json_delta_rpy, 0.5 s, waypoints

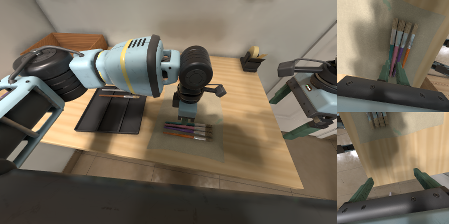R 420 -299 143, 0 0 -100, 100 -9 0, 110. L 441 -33 59, -1 -1 -100, -100 9 1, 18. Base. Head 5 55. Camera 208 6 428, 57 5 -82, 9 -100 0

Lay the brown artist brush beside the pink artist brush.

{"right": {"position": {"x": -0.1, "y": 0.4, "z": 0.3}}, "left": {"position": {"x": 55.7, "y": 128.6, "z": 5.8}, "rotation": {"roll": -0.3, "pitch": 0.0, "yaw": 3.3}, "grip": 0.19}}
